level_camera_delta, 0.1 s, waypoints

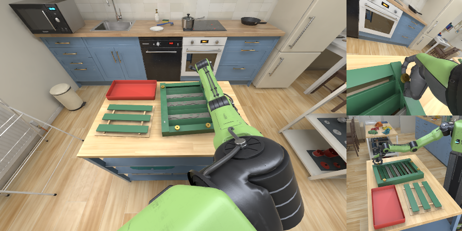R 225 532 694, 0 100 0, 69 0 73, 5, tips 6 33 106, 28 61 108, 6 44 73, -10 41 65. Base. Head -35 52. Camera 585, 0 79 62, 100 0 0

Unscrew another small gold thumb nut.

R500500500500500500504t496497500i504503500m500500500r500500500 B500500500 E500500
